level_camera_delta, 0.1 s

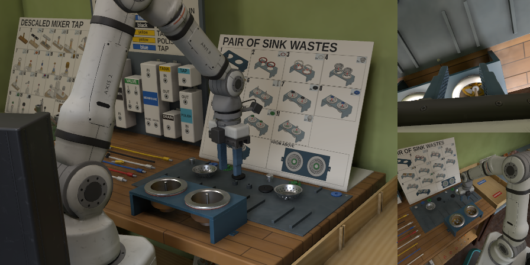R 56 496 1302, 0 100 0, 58 0 -81, 48. Camera 618, -1 29 96, 100 5 0

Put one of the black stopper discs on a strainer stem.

R538500545500518500500
